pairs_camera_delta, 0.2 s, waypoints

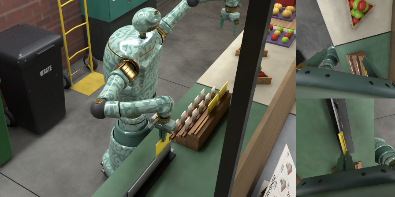R 69 193 1643, 0 80 60, -85 -32 42, 3. L 480 -414 2064, 0 80 60, 50 52 -70, 110. Base. Camera 1297, 0 -80 -60

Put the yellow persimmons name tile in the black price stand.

R: position x=+2 y=+7 z=+3 rotation rx=-0.3 ry=-0.2 rz=+0.3 grip=-3 | L: position x=+0 y=+1 z=+0 rotation rx=-0.1 ry=+0.3 rz=+0.3 | base forward=+0 left=+0 turn_left=+0.0
